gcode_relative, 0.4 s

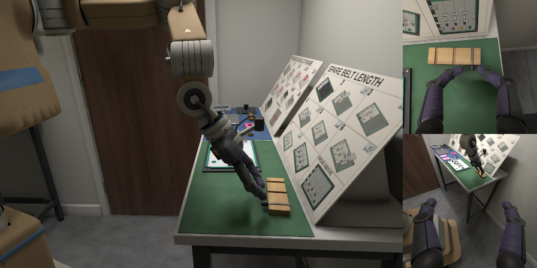R 313 -100 242, 27 85 -46, 96 -29 3, 126, tips 0 -74 146, 0 74 147. L 529 296 50, 53 15 -84, 28 -96 1, 26, tips 0 21 146, 0 -21 146. Camera 623 -168 347, -41 85 -34, 91 42 -6

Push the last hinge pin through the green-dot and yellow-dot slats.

T2 G91 G1 X1.8 Y-2.7 Z-8.9 A0.7 B-0.1 C-1.3 S25.6
